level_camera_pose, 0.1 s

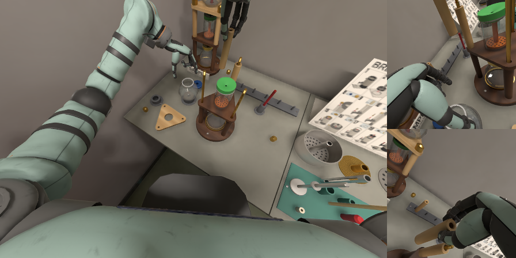R 93 199 373, 0 100 1, 75 0 67, 14, tips 13 26 104, 20 52 105, 6 53 105. L -33 349 403, 10 94 -33, -96 0 -29, 48, tips 13 2 105, 13 -80 106, 5 -37 62. Base. Head 4 55. Camera 1320, -1 90 43, 100 1 0
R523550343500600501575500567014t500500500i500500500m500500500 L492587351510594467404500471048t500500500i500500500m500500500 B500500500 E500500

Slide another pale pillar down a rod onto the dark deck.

R517541335500600500575500567000t501515496i499492497m500492497
